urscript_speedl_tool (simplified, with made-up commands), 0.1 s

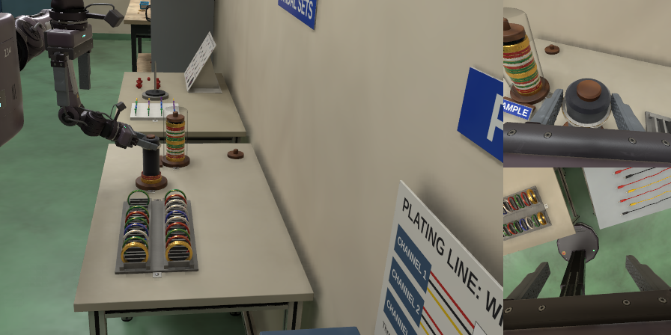R -324 310 1074, 0 100 0, -6 0 -100, 110. L -311 709 1864, 84 41 36, 39 1 -92, 68. Base. Camera 858, 2 39 92, 100 -5 0

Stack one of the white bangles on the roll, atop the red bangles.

right: speedl(in_tool([0.000, 0.000, 0.000, 0.00, 0.00, 0.00]), a=5)
right: rq_move(0)
left: speedl(in_tool([-0.182, 0.001, 0.080, 0.00, 0.00, 0.00]), a=5)
left: rq_move(116)
set_base([0.000, 0.000, 0.00])
